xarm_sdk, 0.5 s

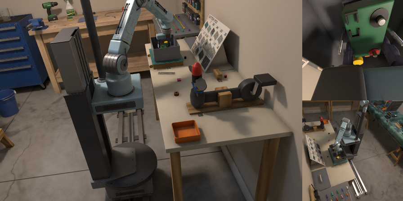R 409 440 927, 0 1 -100, -100 -1 0, 54. Base. Camera 214 -1300 1539, 1 85 -52, 99 -8 -11
arm.set_servo_cartesian([409.0, 440.5, 926.7, 179.8, 0.7, -89.3])
arm.set_gripper_position(641)
base.move(0.0, 0.0, 0.0)

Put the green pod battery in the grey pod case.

arm.set_servo_cartesian([409.1, 439.7, 932.9, 179.6, -0.1, -89.3])
arm.set_gripper_position(531)
base.move(0.0, -0.2, 0.0)
